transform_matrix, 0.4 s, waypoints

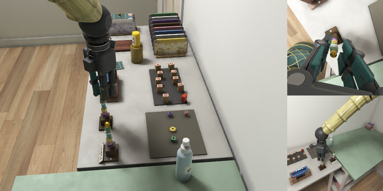R 742 -239 137, 0 1 -100, 8 -100 -1, 24. Base. Camera 331 -836 691, 54 56 -63, 70 -71 -2
matrix: 0.997 0.081 -0.004 0.742 0.081 -0.997 0.006 -0.239 -0.003 -0.006 -1.000 0.137; gripper: 0.024
base: 0.000 0.000 0.000

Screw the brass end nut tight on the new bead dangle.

matrix: 0.578 0.816 -0.007 0.738 0.816 -0.578 0.008 -0.231 0.003 -0.011 -1.000 0.137
